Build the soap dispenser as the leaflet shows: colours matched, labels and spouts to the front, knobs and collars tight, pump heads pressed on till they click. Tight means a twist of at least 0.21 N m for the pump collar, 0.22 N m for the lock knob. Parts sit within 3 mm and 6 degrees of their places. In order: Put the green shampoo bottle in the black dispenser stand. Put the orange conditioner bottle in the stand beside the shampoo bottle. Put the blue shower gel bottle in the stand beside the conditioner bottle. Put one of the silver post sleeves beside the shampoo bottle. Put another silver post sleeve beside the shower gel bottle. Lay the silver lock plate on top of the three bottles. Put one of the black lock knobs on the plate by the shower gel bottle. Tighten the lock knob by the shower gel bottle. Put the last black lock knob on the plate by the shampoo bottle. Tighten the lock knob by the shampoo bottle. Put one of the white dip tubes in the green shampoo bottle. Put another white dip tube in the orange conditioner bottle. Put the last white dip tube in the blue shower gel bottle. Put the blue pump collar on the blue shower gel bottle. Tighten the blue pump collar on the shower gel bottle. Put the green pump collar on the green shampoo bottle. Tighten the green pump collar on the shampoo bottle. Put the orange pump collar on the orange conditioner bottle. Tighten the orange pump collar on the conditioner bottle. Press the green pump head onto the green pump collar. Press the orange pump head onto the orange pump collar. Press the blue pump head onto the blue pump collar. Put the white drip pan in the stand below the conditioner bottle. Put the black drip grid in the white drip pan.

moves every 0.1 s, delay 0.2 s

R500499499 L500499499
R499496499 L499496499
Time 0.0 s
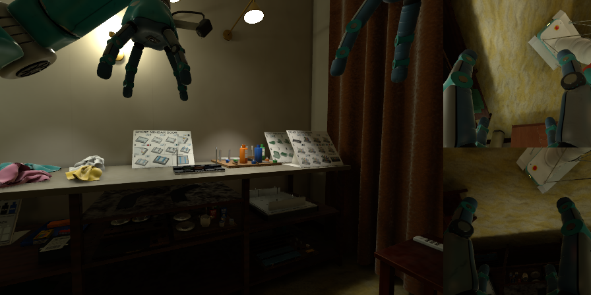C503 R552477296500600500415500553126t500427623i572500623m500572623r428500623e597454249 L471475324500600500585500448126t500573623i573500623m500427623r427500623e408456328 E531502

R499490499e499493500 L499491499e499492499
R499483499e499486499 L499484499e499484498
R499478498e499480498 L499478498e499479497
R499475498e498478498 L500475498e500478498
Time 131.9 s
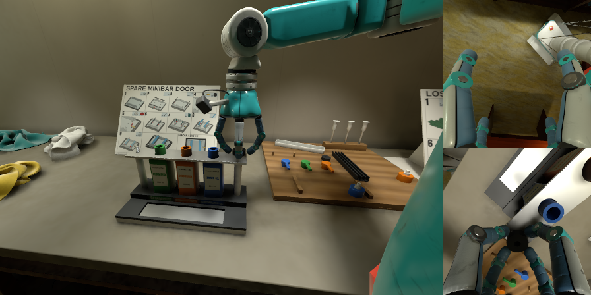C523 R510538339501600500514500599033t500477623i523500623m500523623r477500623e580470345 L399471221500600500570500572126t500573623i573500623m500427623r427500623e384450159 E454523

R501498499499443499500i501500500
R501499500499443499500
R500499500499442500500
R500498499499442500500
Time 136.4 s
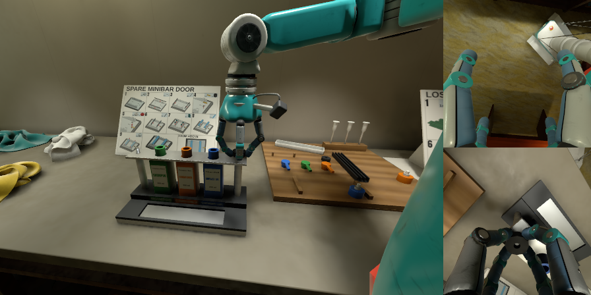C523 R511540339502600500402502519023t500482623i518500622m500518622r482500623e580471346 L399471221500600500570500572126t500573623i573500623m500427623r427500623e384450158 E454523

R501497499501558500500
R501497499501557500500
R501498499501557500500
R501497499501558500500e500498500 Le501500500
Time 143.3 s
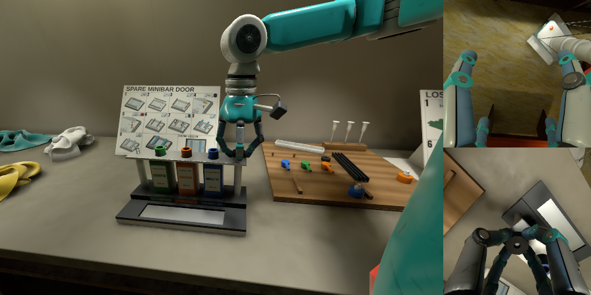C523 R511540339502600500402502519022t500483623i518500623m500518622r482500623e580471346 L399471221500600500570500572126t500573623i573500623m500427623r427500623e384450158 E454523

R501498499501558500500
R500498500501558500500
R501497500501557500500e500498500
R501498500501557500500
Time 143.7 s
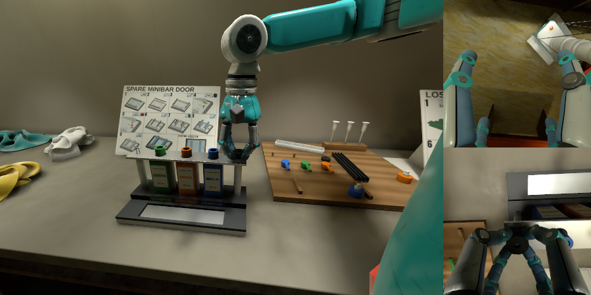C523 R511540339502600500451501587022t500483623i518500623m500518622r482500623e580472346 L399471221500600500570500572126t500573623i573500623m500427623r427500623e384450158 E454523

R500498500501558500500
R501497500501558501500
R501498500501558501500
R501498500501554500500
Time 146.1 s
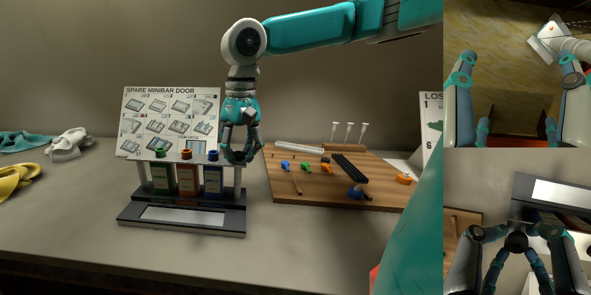C523 R510541339502600500419501558036t500475623i525500623m500524623r475500623e580473346 L399472221500600500570500572126t500573623i573500623m500427623r427500623e384450158 E454523

R501498499499442500500
R500498500499443500500
R500498500499443499500e498496500 Le500501500
R500498500500442500500
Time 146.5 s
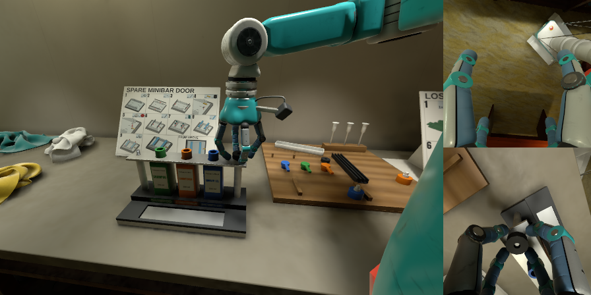C523 R511541339501600500403501475036t500475623i525500623m500524623r475500623e580473345 L399472221500600500570500572126t500573623i573500623m500427623r427500623e384450158 E454523

R501498499500442500500
R501498499499443500500
R501499499499443500500
R500499500500442500500
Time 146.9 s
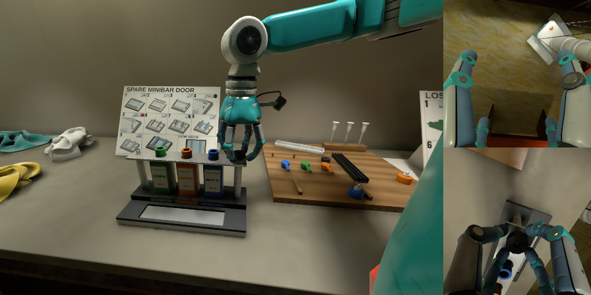C523 R511541339501600500456501410036t500475623i525500623m500524623r475500623e580471346 L399472221500600500570500572126t500573623i573500623m500427623r427500623e384450158 E454523

R500498500500442500500
R500498499499443499500
R501498499499443499500e499496500 Le500500501
R501498500499442500500
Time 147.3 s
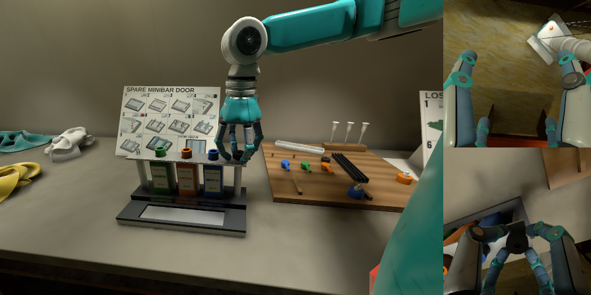C523 R510541339501600500540499408036t500475623i525500623m500524623r475500623e580471346 L399472221500600500570500572126t500573623i573500623m500427623r427500623e384450158 E454523

R501498500499442500500
R500498499500447500500
R500498499500467500500
R501498499500488500500
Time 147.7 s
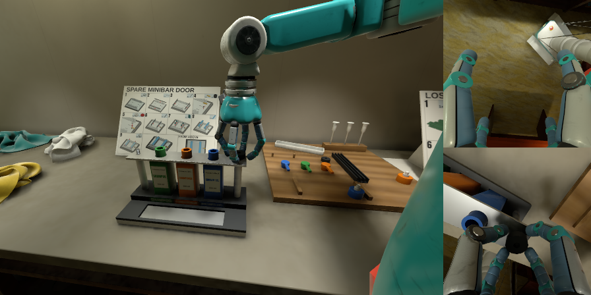C523 R511541339502600500596498471036t500475623i525500623m500524623r475500623e580470346 L399472221500600500570500572126t500573623i573500623m500427623r427500623e384450158 E454523

R501499500
hold
hold
R500498499
hold
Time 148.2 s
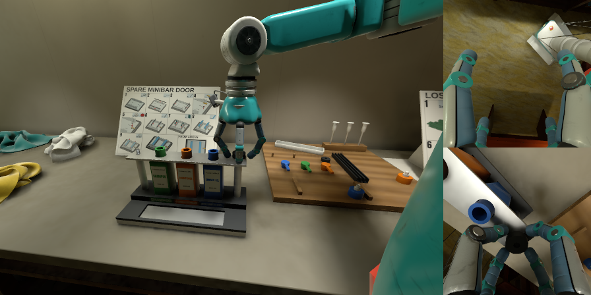C523 R511541339502600500599498490036t500475623i525500623m500524623r475500623e580470346 L399472221500600500570500572126t500573623i573500623m500427623r427500623e384450158 E454523

R500498499
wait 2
R500498499500501500500t500505500i496500500m500496500r504500500
R500498499500502500500i495500500r505500500
R500498500500504500500t500506500m500495500r505500500
R501498500500508500500t500506500i495500500m500495500r505500500
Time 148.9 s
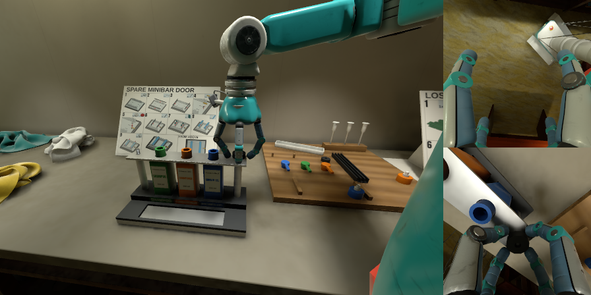C523 R510541339502600500599498489032t500478623i523500623m500523623r477500623e579470346 L399472221500600500570500572126t500573623i573500623m500427623r427500623e384450158 E454523

R501498499500527501500t500506500i495500500m500495500r505500500
R501499499501547501500t500501500i499500500m500501500r505500500
R501499499501555500500t500503499i497500499m500497499r502500499e498499500
R501499499500557500500t500508496i489500495m500489495r509500495
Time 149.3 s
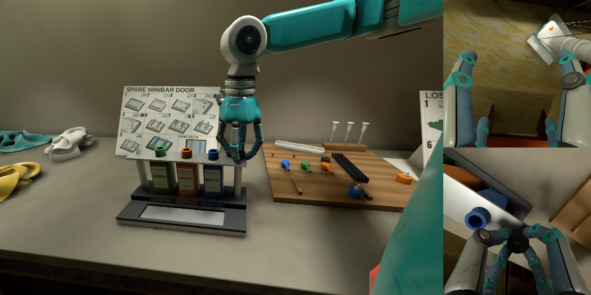C523 R510541339501600500592499460025t500482624i520500624m500520624r481500624e580471346 L399472221500600500570500572126t500573623i573500623m500427623r427500623e384450158 E454523

R501499500500558500500t500514493i481500491m500482492r515500492
R501499499501558500500t500517491i478500488m500480489r519500489
R501498499501557500500t500514493i482500491m500483492r516500492
R501498499501557500500t500515493i480500490m500482491r517500491
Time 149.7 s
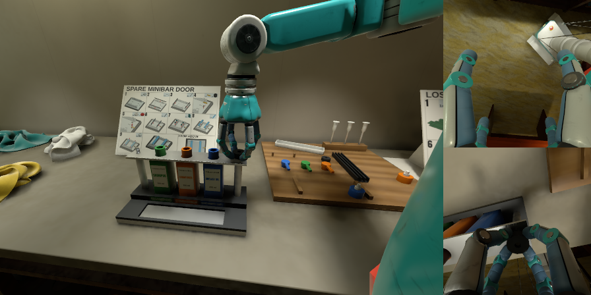C523 R510540339502600500530499405023t500482624i519500623m500518623r483500623e580470346 L399471221500600500570500572126t500573623i573500623m500427623r427500623e384450158 E454523

R501498499501558500500t500516492i479500489m500481490r518500491
R501498498501558501500
R501498498501557501500e500499500
R501498498500557500500
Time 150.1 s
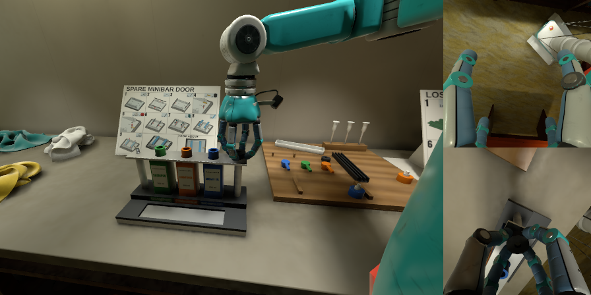C523 R510541339502600500446501416022t500483624i519500623m500518623r483500623e580471346 L399471221500600500570500572126t500573623i573500623m500427623r427500623e384450158 E454523

R500498498500558500500
R500498498501558501500
R500498498501557501500
R500498498501557501500e500499501
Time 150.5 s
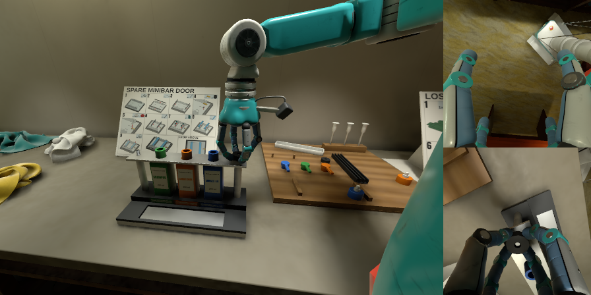C523 R510542339502600500403502476022t500483624i519500623m500518623r483500623e580473346 L399473221500600500570500572126t500573623i573500623m500427623r427500623e384450158 E454523

R500498498500558500500
R499498498500558500500
R499498498501557501500
R499498499501557501500
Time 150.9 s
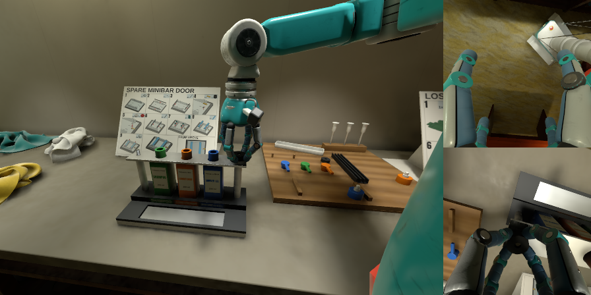C523 R511542339502600500419502558022t500483624i519500623m500518623r483500623e580473346 L399472221500600500570500572126t500573623i573500623m500427623r427500623e384450158 E454523

R499498499501557501500e500499501
R499498499501558500500
R499498499501558500500
R499498499501557501500
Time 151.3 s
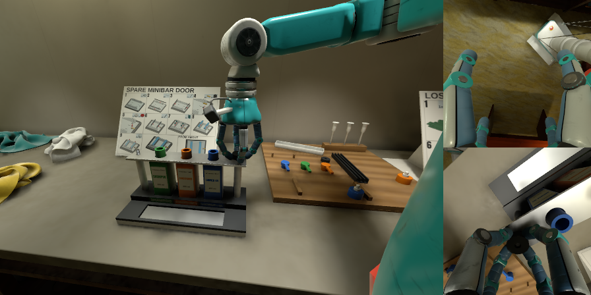C523 R511541339502600500502500600022t500483624i519500623m500518623r483500623e580473346 L399472221500600500570500572126t500573623i573500623m500427623r427500623e384450158 E454523

R500498500501557501500
R500498500501554500500
R500498500501534500500
hold
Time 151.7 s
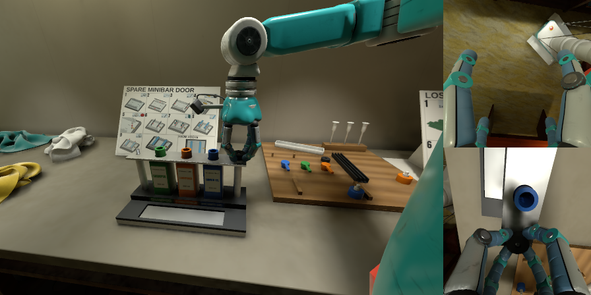C523 R510541339501600500570499571022t500483624i519500623m500518623r483500623e580474345 L399472221500600500570500572126t500573623i573500623m500427623r427500623e384450158 E454523

hold
R500498500500500500500
Rt500512494i484499492m501485493r514499493
R500498500500499500500t500504498i494500498m500495498r505500498
R500498500500498500500t500499500i501500500m500501500r499500500
R500498500500496500500t500498500i502500500m500502500r498500500
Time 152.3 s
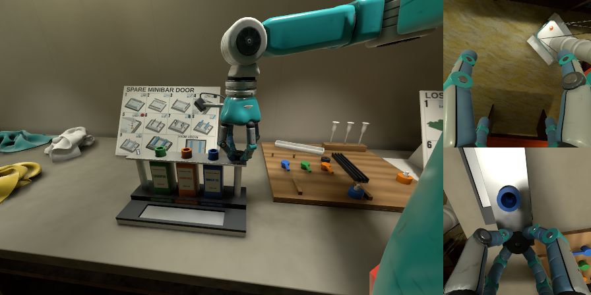C523 R510541339501600500588499547022t500483624i519500623m500518623r483500623e580474346 L399472221500600500570500572126t500573623i573500623m500427623r427500623e384450158 E454523

R500498500500491500500t500497500i503500500m500503500r497500500
R500498500500473500500t500496500i504500500m500504500r496500500e499495501
R501498499500454500500t500494500i504500500m500505500r495500500
R501498499499445500500t500496500m500503500
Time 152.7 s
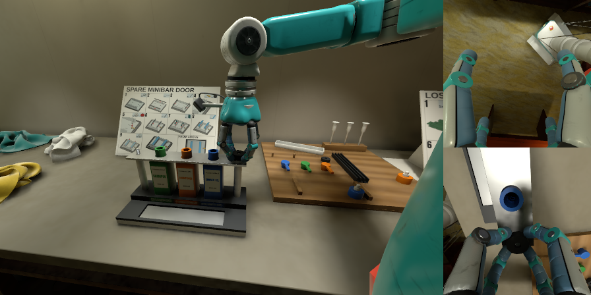C523 R510541339501600500584499554028t500480624i521500623m500521623r480500623e580474346 L399472221500600500570500572126t500573623i573500623m500427623r427500623e384450158 E454523

R501499499499443500500t500498499m500501500
R500499500500442500500
R500498500500442500500
R500498499499443499500
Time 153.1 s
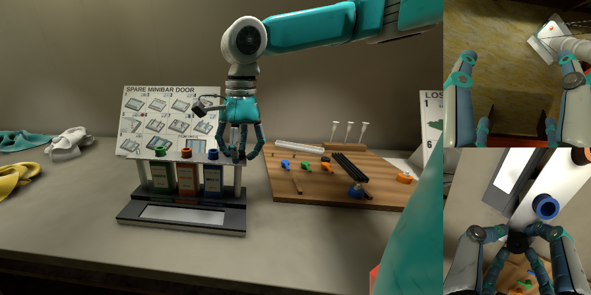C523 R510541339501600500523500597036t500475624i525500623m500525623r476500623e580473346 L399472221500600500570500572126t500573623i573500623m500427623r427500623e384450158 E454523

R501498499499443499500
R501498500499443500500e499497501
R501498500499443500500
R500498500500442500500
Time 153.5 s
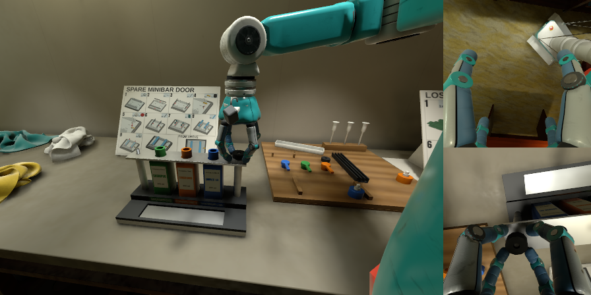C523 R510541339502600500441501581036t500475623i525500623m500525623r475500623e580473346 L399472221500600500570500572126t500573623i573500623m500427623r427500623e384450158 E454523

R500499499500442500500
R500499499499443500500
R501498499499443499500
R501498500499443500500e499496500 Le500501500
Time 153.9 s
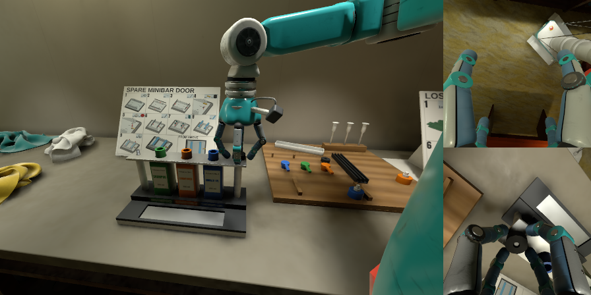C523 R510541339501600500402501518036t500475623i525500623m500525623r475500623e580473346 L399472221500600500570500572126t500573623i573500623m500427623r427500623e384450158 E454523

R500498500499442500500
R500498500500442500500
R501498499500443500500
R501499499499443500500
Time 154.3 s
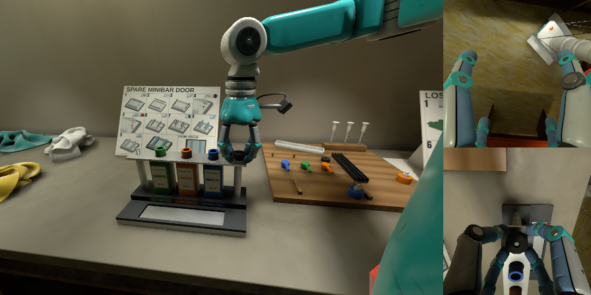C523 R510541339501600500430501429036t500475623i525500623m500525623r475500623e580471346 L399472221500600500570500572126t500573623i573500623m500427623r427500623e384450158 E454523

R501499499499443500500
R500498499500443500500
R500498500500442500500e498496500
R500498500499442500500
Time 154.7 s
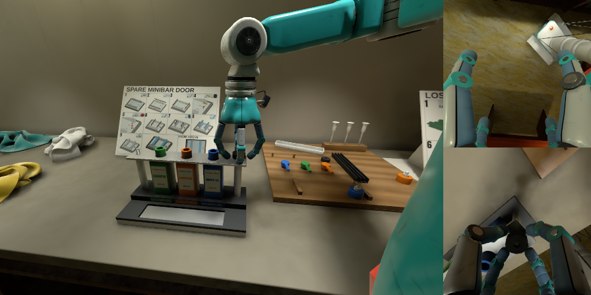C523 R510541339501600499509499400036t500475623i525500623m500525623r475500623e580471346 L399472221500600500570500572126t500573623i573500623m500427623r427500623e384450158 E454523

R501498500499443500500
R501498499500443500500
R501498499500446500500
R500498499500466500500
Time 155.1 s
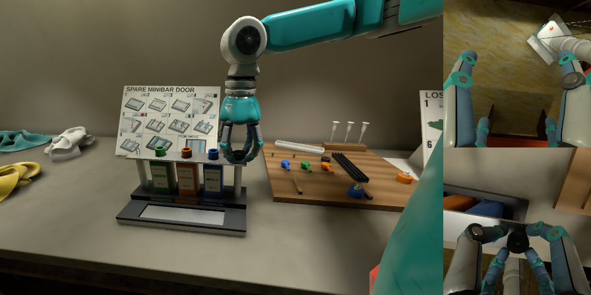C523 R510541339501600500582499442036t500475623i525500623m500525623r475500623e580470346 L399472221500600500570500572126t500573623i573500623m500427623r427500623e384450158 E454523

hold
R500499500500498500500
hold
hold
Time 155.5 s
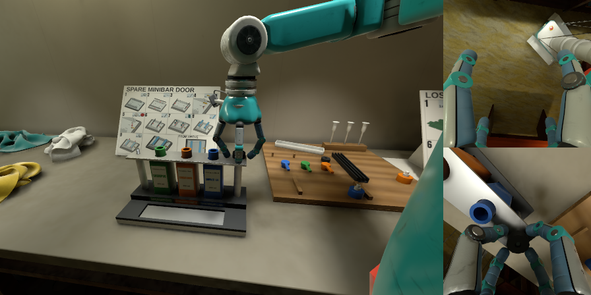C523 R510541339501600500599499490036t500475623i525500623m500525623r475500623e580470346 L399472221500600500570500572126t500573623i573500623m500427623r427500623e384450158 E454523

R501498499
hold
R501498500500501500500t500504500i494500500m500495500r505500500
R500498500500502500500
R500498499500503500500t500504500i494500500m500495500r505500500
R500498499500504500500t500504500i494500500m500495500r506500500
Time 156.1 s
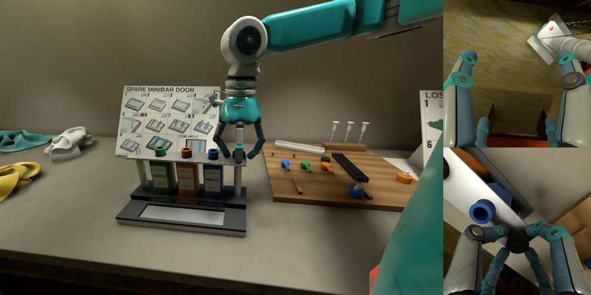C523 R510541339501600500599499490035t500476623i524500623m500524623r476500623e580470346 L399472221500600500570500572126t500573623i573500623m500427623r427500623e384450158 E454523

R501498499500517500500t500504501i499500500m500494500r505500500
R501499499500538500500t500504500i499500499m500499500r503500500
R500499499501552500500t500502499i493500497m500495498r505500498
R500499500501557500500t500507496i485500494m500488494r511500494e499499500
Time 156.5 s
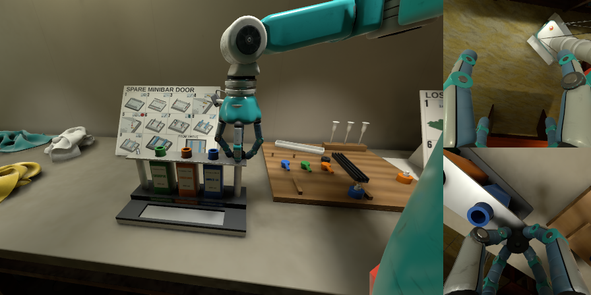C523 R510541339501600500599499483026t500480623i520500624m500520624r481500624e580470346 L399472221500600500570500572126t500573623i573500623m500427623r427500623e384450158 E454523

R501499500501558500500t500510495i481500492m500483492r515500492 Le500500500
R501498499501558500500m500485492
R501498499501557501500i483500492m500485493
R501498499501557501500m500486493
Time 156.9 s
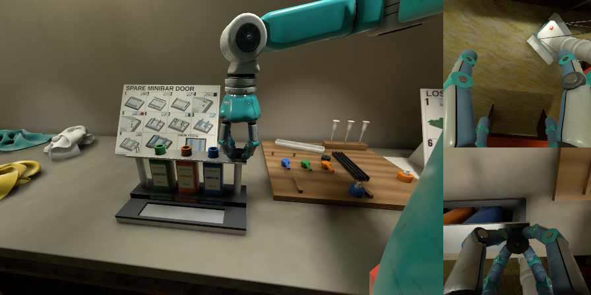C523 R510540339502600500549499413023t500482623i519500624m500518623r483500623e579469346 L399471221500600500570500572126t500573623i573500623m500427623r427500623e384450158 E454523

R501498499500558500500t500510495i483500492m500485493r515500493
R501498499500558500500t500511494i481500490m500483491r517500491
R501498499501558500500t500513493i479500489m500481490r519500490
R501498499501557500500i478500488r520500489
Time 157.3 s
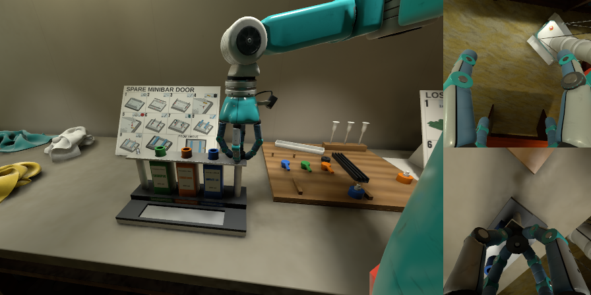C523 R510541339501600500466500406023t500482623i519500624m500518623r483500623e580471346 L399472221500600500570500572126t500573623i573500623m500427623r427500623e384450158 E454523

R500498499501557500500
R500498498501558500500m500480490
R500498498501558501500
R500498498501557501500e500498499
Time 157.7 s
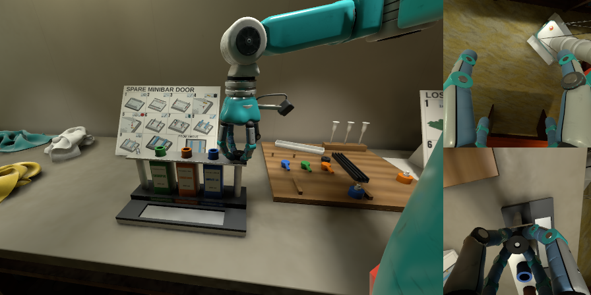C523 R510541339502600500406502465022t500482623i518500623m500518623r483500623e580472346 L399472221500600500570500572126t500573623i573500623m500427623r427500623e384450158 E454523

R500498498501557500500
R500498499501558500500
R500498499501558501500
R500498499501558501500
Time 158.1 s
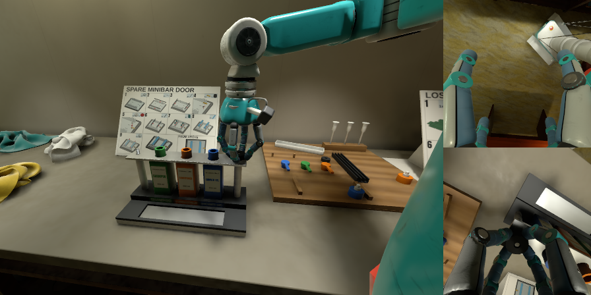C523 R510541339502600500413502549022t500482623i518500623m500518623r483500623e580472346 L399472221500600500570500572126t500573623i573500623m500427623r427500623e384450158 E454523

R500498499500558501500
R500498499500558500500
R500498499501558500500e499498501
R500498499501558500500
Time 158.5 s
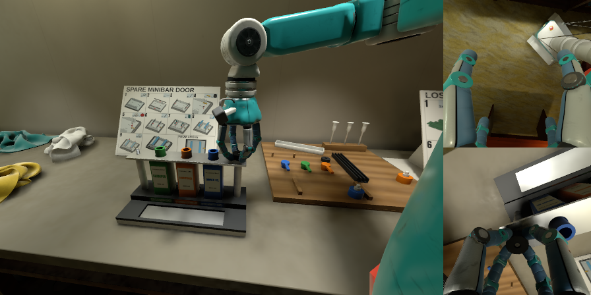C523 R510541339502600500471500596022t500482622i518500623m500518623r483500623e580473345 L399472221500600500570500572126t500573623i573500623m500427623r427500623e384450158 E454523

R500498499501558500500
R500498499501558500500
R501499499500495500500
R501499499
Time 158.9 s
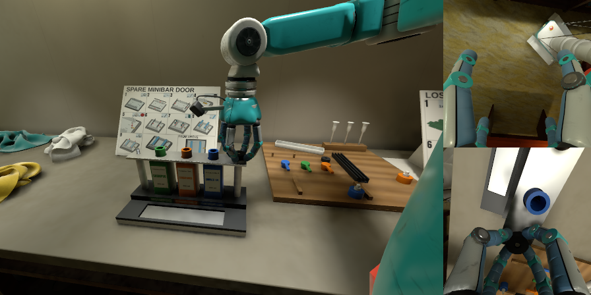C523 R510541339502600500562499579023t500482622i518500623m500518623r482500623e580473346 L399472221500600500570500572126t500573623i573500623m500427623r427500623e384450158 E454523

Ri479499489m500479489
hold
hold
R501498499500519501500
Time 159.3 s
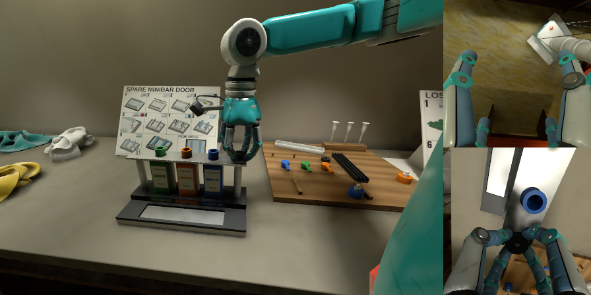C523 R510541339502600500558499581022t500482622i518500623m500518623r482500623e580474346 L399472221500600500570500572126t500573623i573500623m500427623r427500623e384450158 E454523

R501498499500534502500
R501499499500525501500
hold
R501499499500503500500
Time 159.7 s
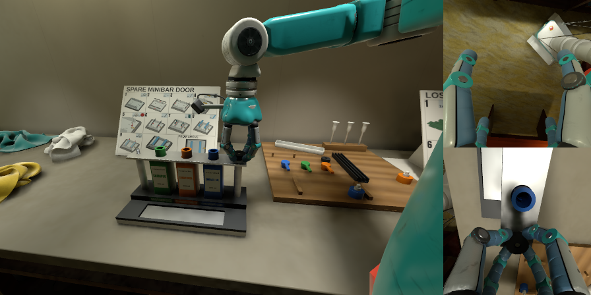C523 R511541339500600500577500564023t500482622i518500623m500518623r482500623e581474345 L399472221500600500570500572126t500573623i573500623m500427623r427500623e384450158 E454523

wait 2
Rt500510495i484500492m500484492r516500492
Rt500503499i494500498m500494498r506500498
Rt500499500i501500500m500501500r499500500
Rt500498500i502500500m500502500r498500500
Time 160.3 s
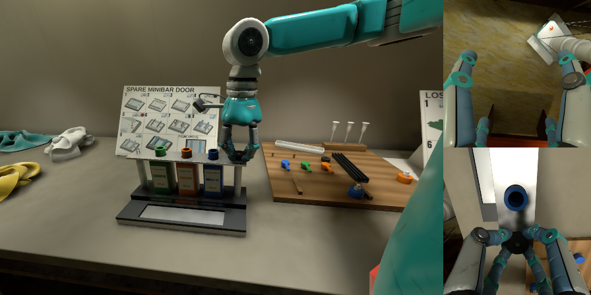C523 R511541339500600500581500559023t500482622i519500624m500518623r482500623e581474345 L399472221500600500570500572126t500573623i573500623m500427623r427500623e384450158 E454523

Rt500497500i502500500m500503500r497500500
R500499500t500496500i503500500m500503500r496500500
Rt500493500i507500499m500507499r493500500
Rt500496500i507500499m500507499
